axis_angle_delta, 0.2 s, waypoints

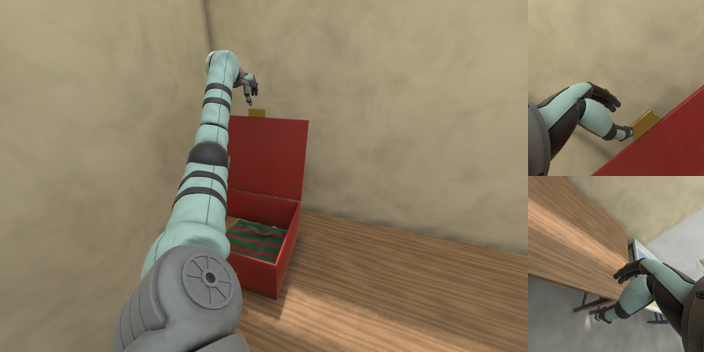R 407 -238 1023, 0 0 -100, 97 25 0, 62, tips 12 2 105, 18 76 105, 4 76 105. L 419 805 1360, 36 31 -88, -66 -58 -48, 40, tips 13 -13 105, 18 -66 105, 4 -65 105. Base. Head 60 29. Camera 59 81 1495, 42 76 -50, 87 -50 -4

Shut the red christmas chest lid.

right position: 0.0 0.0 0.0; rotation: 0.99 -0.11 0.04 0.1; gripper: 6.2; thumb: 0.0 0.0 0.0; index: 0.0 0.0 0.0; middle: 0.0 0.0 0.0
left position: 0.3 0.3 -0.3; gripper: 3.7; thumb: 0.0 -0.3 0.0; index: 0.0 0.3 0.0; middle: 0.0 0.1 0.0
base: 0.0 0.0 0.0
head: -0.1 0.0
